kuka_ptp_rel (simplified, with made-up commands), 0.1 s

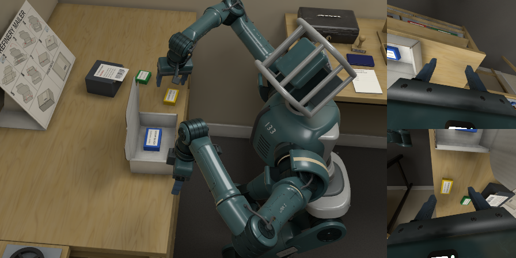R joints 131 36 -106 101 -73 100 -47, 447 -190 1008, 17 -25 -95, 95 31 9, 77. L joints 127 57 -95 115 -70 99 -121, 394 236 1007, 20 -1 -98, 0 100 -1, 70. Torso joints 238. Base. Camera 340 1042 2050, 1 -70 -72, -100 -5 3

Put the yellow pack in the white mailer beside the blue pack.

R: PTP_REL {A1 -0.81, A2 1.03, A3 -0.75, A4 -0.97, A5 0.38, A6 0.17, A7 2.08}
